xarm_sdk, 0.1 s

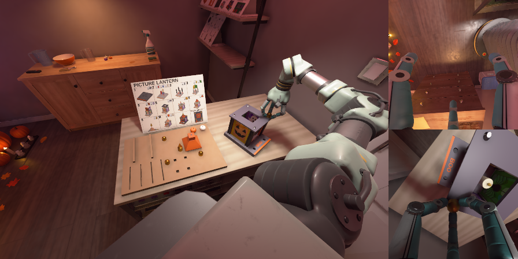R 262 -710 183, 0 -1 -100, 99 -12 0, 25, tips 0 -21 145, 18 10 146, -18 10 146. L 308 501 277, 0 0 -100, 0 -100 0, 142, tips 0 82 147, 71 -41 147, -71 -41 147. Base. Head -40 46. Camera 84 -53 646, 53 -45 -72, -65 -76 0
right.set_servo_cartesian([262.0, -709.5, 182.5, 179.9, 0.3, 83.2])
right.set_gripper_position(150)
right.move_thumb(0.0, -20.5, 145.3)
right.move_index(17.9, 10.2, 146.2)
right.move_middle(-18.2, 9.6, 145.5)
left.set_servo_cartesian([307.8, 501.4, 277.1, 180.0, 0.1, 0.0])
left.set_gripper_position(850)
left.move_thumb(0.0, 82.0, 146.6)
left.move_index(71.1, -41.0, 146.5)
left.move_middle(-71.1, -41.0, 146.5)
base.move(0.0, 0.0, 0.0)
head.move(-40.2, 45.8)

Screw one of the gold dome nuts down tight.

right.set_servo_cartesian([262.1, -709.4, 182.6, 180.0, 0.3, 122.3])
right.set_gripper_position(156)
right.move_thumb(0.0, -20.7, 145.2)
right.move_index(17.7, 9.9, 145.9)
right.move_middle(-18.5, 9.9, 145.0)
left.set_servo_cartesian([308.0, 501.5, 277.0, 180.0, 0.1, 0.0])
base.move(0.0, 0.1, 0.0)
